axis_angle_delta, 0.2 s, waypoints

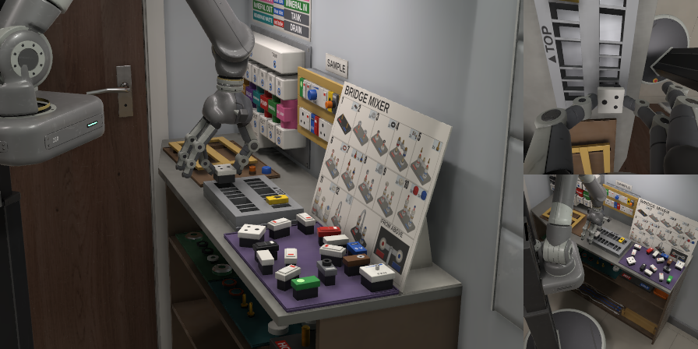R 324 381 83, -7 -6 -100, -75 -65 9, 39, tips 0 -33 175, 30 95 176, 0 29 178, -30 94 176. Base. Camera 1068 -1284 633, -35 89 -30, 93 36 0

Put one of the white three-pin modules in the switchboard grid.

position: -0.1 0.2 -1.8; gripper: 2.3; thumb: 0.0 1.7 -0.5; index: 0.0 -0.1 0.0; middle: 0.0 -2.5 -0.8; ring: 0.0 0.0 0.0
base: 0.0 0.0 0.0
